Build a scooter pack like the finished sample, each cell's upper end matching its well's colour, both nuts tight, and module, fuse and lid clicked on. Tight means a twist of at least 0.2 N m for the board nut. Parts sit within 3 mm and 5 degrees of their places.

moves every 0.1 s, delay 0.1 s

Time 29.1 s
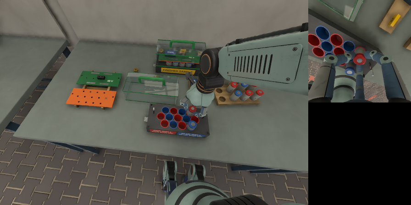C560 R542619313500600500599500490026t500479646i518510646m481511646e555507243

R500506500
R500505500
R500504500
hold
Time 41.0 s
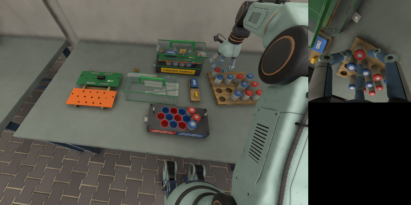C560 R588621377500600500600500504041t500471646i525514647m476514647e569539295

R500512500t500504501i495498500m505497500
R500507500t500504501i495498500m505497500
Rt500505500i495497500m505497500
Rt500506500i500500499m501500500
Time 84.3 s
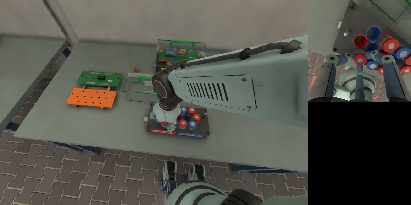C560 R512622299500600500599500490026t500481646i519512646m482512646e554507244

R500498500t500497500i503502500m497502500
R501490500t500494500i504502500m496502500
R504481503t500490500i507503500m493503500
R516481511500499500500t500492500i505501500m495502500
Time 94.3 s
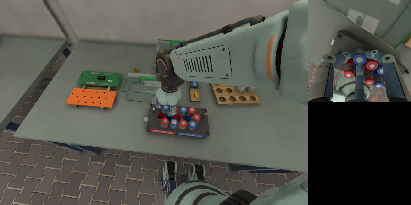C560 R514622315500600500600500490032t500475646i521512646m479512646e549510253

R506479502500498500500t500495500i505503500m495503500
R519478506500494500500
R534483510500490500500
R547491514499486500500
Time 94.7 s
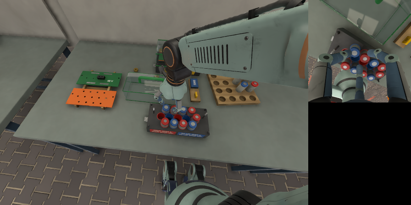C560 R520613317500600501600500496045t500469646i526515646m474515646e552508249

R554498517499484500500
R557500518500484499500
R557500518500483499500
R557500517500483499500
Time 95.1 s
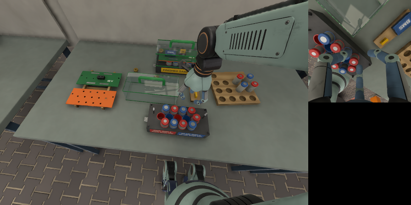C560 R543612324499600500598501520045t500469646i527516646m473515646e554508248

R558501518500483499500
R557501518500483499500
R557501518500483499500
R557501518501484499500
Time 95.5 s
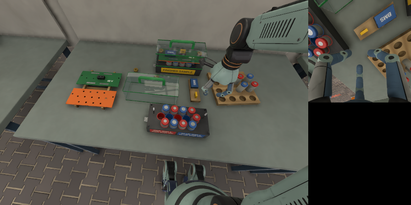C560 R568612332499600500590501544045t500469646i527516646m473515646e557510255

R557501518501484499500
R557500518500483499500
R557500518500483499500
R557501519500483499500
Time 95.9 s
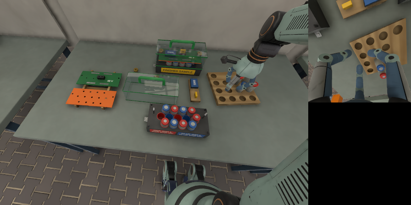C560 R592612340499600500576501565045t500469646i527516646m473515646e564515264

R557501518500483499500
R557501518500483500500
R555502517500484500500
R548506515500486499500
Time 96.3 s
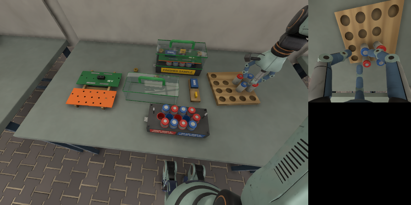C560 R617612348499600499557501582045t500469646i527516646m473515646e575523275

R536511511501489499500
R519516506501494499500
R507517502
R501510500
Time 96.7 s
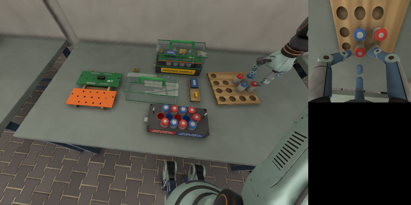C560 R630617352499600500546500589045t500469646i527516646m473515646e584532282

hold
hold
R499507500t500504500i496498500m503498500
R499513501
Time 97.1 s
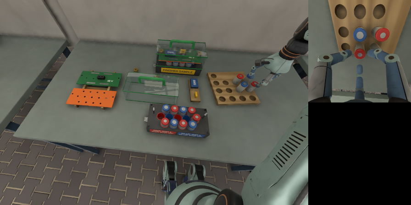C560 R630619352500600500546500589045t500469646i526515646m473515646e584532283

R500514501m503498501
R500511500t500504500i496498500m503498500
R500506499i497498500m504498500
R500502500t500504500i497498500m504498500
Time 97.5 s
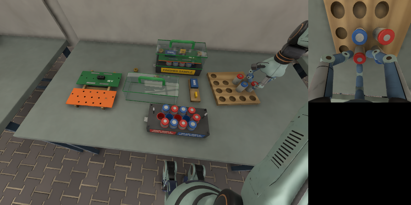C560 R630625352500600500546500589035t500475646i522513646m477513646e585534284

Rt500504500i497498500m504498500
Ri496498500m504498500
Rt500499500i500499500m501500500
Rt500505498i493496497m507496497
Rt500511496i486492493m514492493
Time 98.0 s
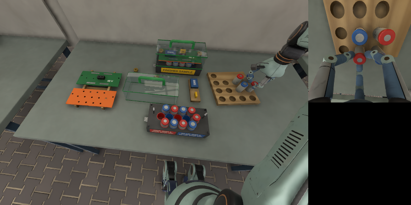C560 R630625352500600500546500589029t500477646i520511647m480511647e585534284

R500498500t500515494i481490490m519489490
R500488500
R500476500t500513494
R500462500m518490490
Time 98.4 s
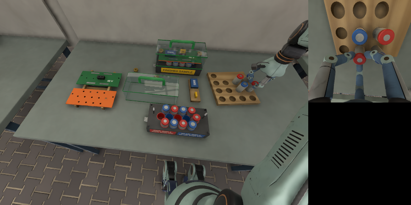C560 R630623352500600500546500589026t500479646i518510646m482510646e585533283

R500451500
R500443500
R499440499
R492444494500501500500
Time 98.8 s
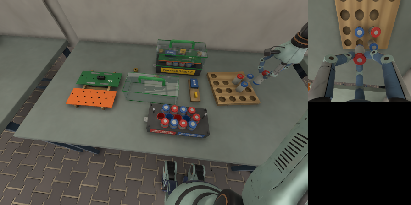C560 R630603352500600500546500589026t500479646i518510646m482510646e583530280

R482453486500502500500
R468472475
R456490466499502500500
R450499462
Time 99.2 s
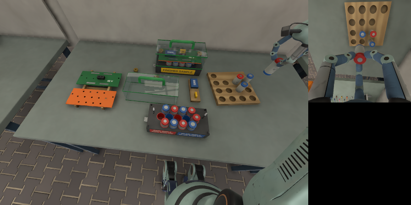C560 R622583346500600501547499588026t500480646i519510646m481509646e576522272

R449500461500502501500
R450500463500502501500
R449499465m520493490
R445499470499502500500
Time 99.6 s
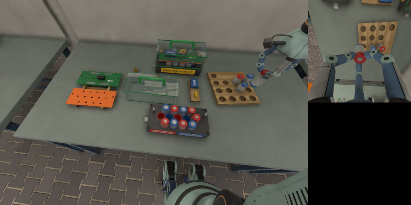C560 R601583330500600501550499587026t500480645i519510646m481509646e561510252

R442499475
R441499479499502501500
R441499480
R441500480500502501500
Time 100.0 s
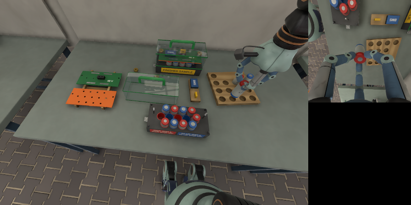C560 R576583318501600500552499585026t500480645i519510646m481509646e554505235

R439500481500502501500
R438499487500502501500i481492490m520493490
R437499494
R436499498500502502500
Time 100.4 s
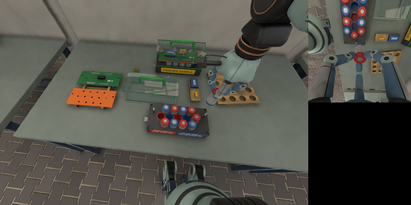C560 R550583309501600500555499584026t500480645i519510646m481509646e557505224

R436500499
R435500499499502501500
R438503499499502501500
R453521500500502501500
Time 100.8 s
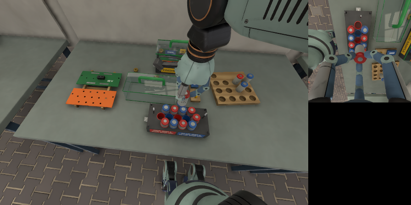C560 R523583308501600500557499582025t500480645i519510646m481510646e560505231

R470540500t500511495i480492490m521494490
R485549501
R495549501
R499540501
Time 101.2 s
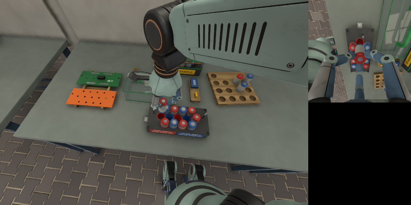C560 R509598307501600500558500581025t500481645i519510646m481510646e556506241

R500528500
R500514500
hold
hold
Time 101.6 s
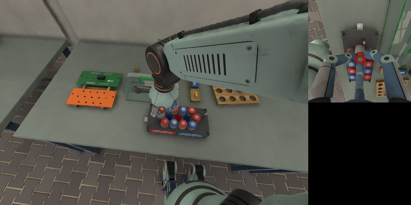C560 R508611307500600500559500581025t500481645i519510646m481510646e553507245

R500500500
R500502500
R501504500
R501505500
R501506500
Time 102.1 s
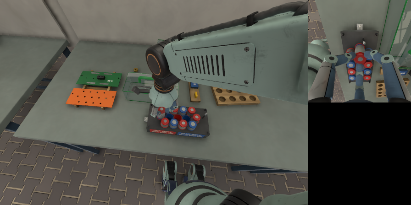C560 R509612307500600500558500581025t500481645i519510646m481510646e553507245

R501505500i479493490m521494490
R500505500
R500505500
R500505500
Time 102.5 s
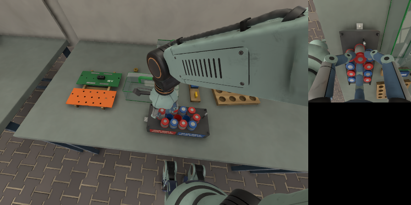C560 R509614307500600500559500581025t500481645i519511646m481510646e552508246

R500505499
R500506499
R501506500
R501505500t500509496i479493489m521494490
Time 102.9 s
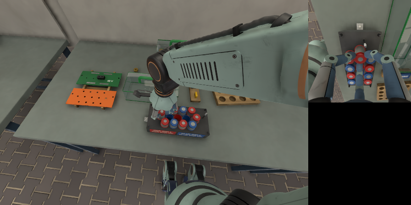C560 R509617307500600500558500581025t500481645i519511646m481510646e551508247

R500505500
R500505500
R500505500
R500505500
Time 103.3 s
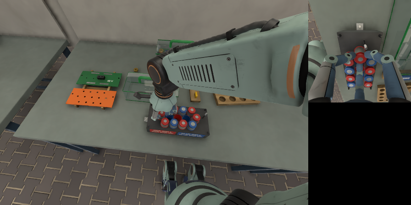C560 R509619307500600500558500581026t500481645i519511646m481511646e551508249

R500506500
R501505500
R501503500
Rm522494489
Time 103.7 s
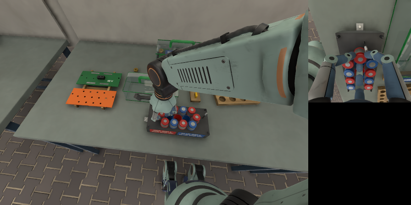C560 R509621307500600500559500581025t500481645i519511646m482510646e550508250

R500500500
Rm521495490
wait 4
Rt500507497i482493492m517494492
R500499500t500503499i492498497m508498497
Rt500499500i501500500m499500500
R501498500t500497500i502501500m498501500
R502489501t500495500i503502500m497502500
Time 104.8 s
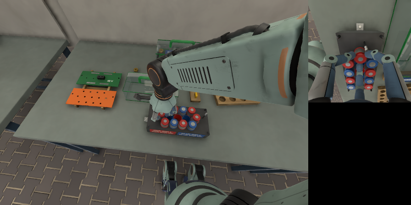C560 R509621307500600500558500581029t500479646i521511646m480511647e550508249

R505480502500501500500t500492501i506504500m493504500
R520482508500505500500t500493501i505503500m494504500
R536488515500509500500i503502500
R549494520500512500500t500498500m499501500
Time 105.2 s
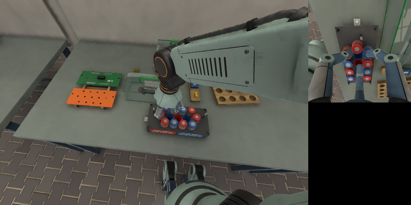C560 R515614310500600500563500578043t500471646i526515646m474515646e553507246

R555498522500513500500
R557500523500514499500t500499500
R556500523500514499500
R557500523500514499500
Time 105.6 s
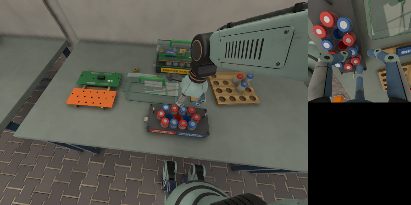C560 R538613320499600500577501564045t500470646i526515646m474515646e554507245

R557501523500513499500
R558501523500513499500
R558501523500514499500
R557500523501514499500
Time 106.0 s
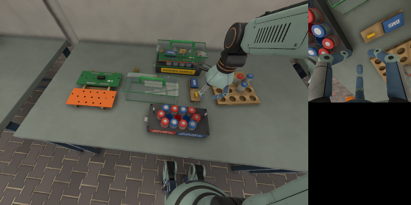C560 R563613330499600499588501547045t500470646i526515646m474515646e556509252

R557500524501514499500
R558501524500514499500
R558501524500513499500
R557501523500513499500
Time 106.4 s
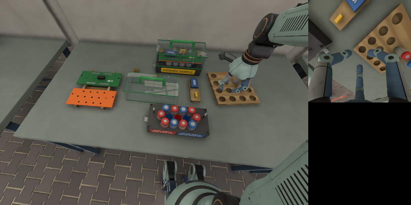C560 R588613340499600500596501528045t500470646i526515646m474515646e562514263

R556501523500514499500
R552503521500513499500
R544506518501511499500
R529513512501507499500
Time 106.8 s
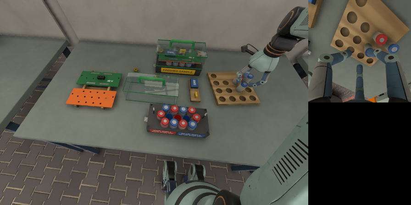C560 R611614349499600500600501509045t500470646i526515646m474515646e573523275

R513517505
R504512502
R500504500500500499500
hold
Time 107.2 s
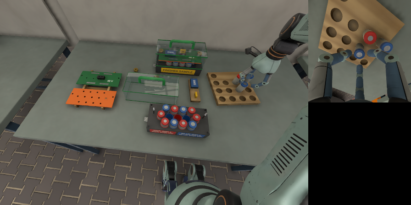C560 R617619352499600500600501504045t500470646i526515646m474515646e578528280

R499500500
hold
hold
R500507500t500504500i496498500m504498500
R500513499
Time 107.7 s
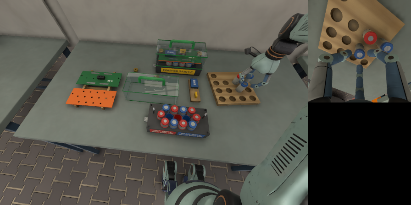C560 R617619352500600500600500504045t500470646i526515646m474515646e577527280

R500513500t500504500i496498500m504497500
R500510500t500504500i496498500m504497500
R500506500t500504500i496498500m504497500
Rt500504500i496498500m504498500
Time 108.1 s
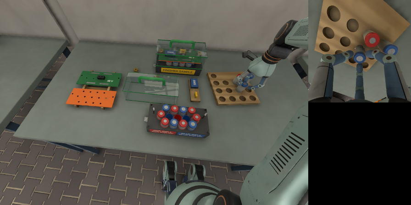C560 R617624352500600500600500504034t500475646i522513646m478512646e578529281

Rt500504500i496498500m504498500
Rt500502500i497498499m503498499
Rt500507497i490494495m510494495
Rt500513494i484490491m517490491
Rt500514493i482489490m519490490
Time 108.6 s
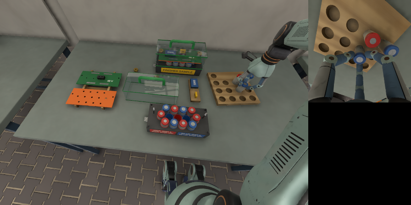C560 R617624352500600500600500504028t500478647i519511646m481511647e578529281

R500498500m518490490
R500489500
R500478500
R500465500
